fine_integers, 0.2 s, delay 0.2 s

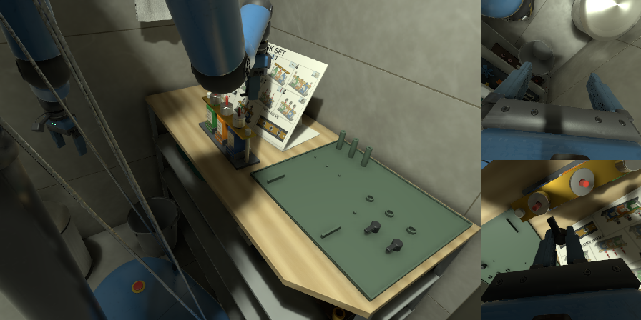R 527 19 917, -2 0 -100, 56 83 -1, 21. L 144 510 682, 0 0 -100, -30 95 0, 94. Base. Camera -111 -480 1290, 61 51 -61, 66 -75 2
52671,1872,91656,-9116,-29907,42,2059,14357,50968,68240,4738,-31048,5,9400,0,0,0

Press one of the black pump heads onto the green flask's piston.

54132,12907,92570,-9153,-29878,-75,1018,14355,50975,68235,4738,-31051,12,9400,1,3,-1
